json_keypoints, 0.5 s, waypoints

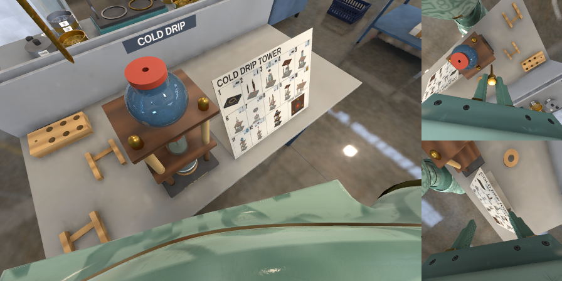R 501 -234 1182, 0 0 -100, 100 4 0, 72. L 406 127 1249, 1 2 -100, 48 88 2, 18. Base. Camera 152 -15 1295, 45 -11 -89, -24 -97 0
{"right": {"points": [501.5, -233.4, 1301.9, 455.0, -235.5, 1182.0, 547.4, -232.3, 1181.7]}, "left": {"points": [405.0, 125.2, 1368.6, 415.1, 144.2, 1248.9, 396.8, 110.4, 1248.2]}, "base": [0.0, 0.0, 0.000]}

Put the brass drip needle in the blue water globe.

{"right": {"points": [501.4, -233.7, 1301.9, 454.9, -235.7, 1182.0, 547.3, -232.4, 1181.8]}, "left": {"points": [366.7, 31.8, 1391.5, 372.1, 40.6, 1271.5, 362.5, 23.0, 1271.5]}}
